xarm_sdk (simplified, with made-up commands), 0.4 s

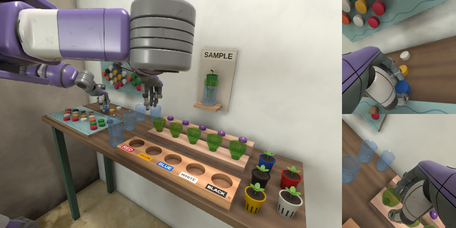R 409 -327 967, 0 0 -100, 100 0 0, 32, tips 15 23 124, 23 71 126, 6 70 125, -10 40 66. L 572 30 845, 11 -3 -99, -96 -26 -9, 24, tips 15 -28 123, 23 -68 125, 6 -67 125, -10 -42 56. Base. Camera -195 -610 1189, 89 29 -36, 32 -95 4
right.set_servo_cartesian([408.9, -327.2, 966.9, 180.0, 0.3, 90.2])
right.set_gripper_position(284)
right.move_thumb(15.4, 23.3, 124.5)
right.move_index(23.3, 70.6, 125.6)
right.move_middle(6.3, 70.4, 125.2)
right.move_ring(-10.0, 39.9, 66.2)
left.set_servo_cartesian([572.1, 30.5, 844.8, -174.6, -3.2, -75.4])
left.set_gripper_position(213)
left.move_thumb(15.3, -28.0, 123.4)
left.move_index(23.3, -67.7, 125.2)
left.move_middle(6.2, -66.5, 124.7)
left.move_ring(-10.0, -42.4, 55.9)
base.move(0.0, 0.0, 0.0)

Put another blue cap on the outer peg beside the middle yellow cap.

right.set_servo_cartesian([408.7, -327.0, 967.2, 180.0, 0.3, 90.2])
right.set_gripper_position(286)
right.move_thumb(15.7, 23.1, 124.8)
right.move_index(23.3, 70.5, 125.7)
right.move_ring(-9.9, 39.9, 65.8)
left.set_servo_cartesian([519.7, 77.3, 850.7, -180.1, -0.2, -75.3])
left.set_gripper_position(83)
left.move_thumb(15.7, -37.0, 121.3)
left.move_index(22.5, -63.5, 124.2)
left.move_middle(6.1, -62.6, 123.4)
left.move_ring(-10.0, -42.5, 55.8)
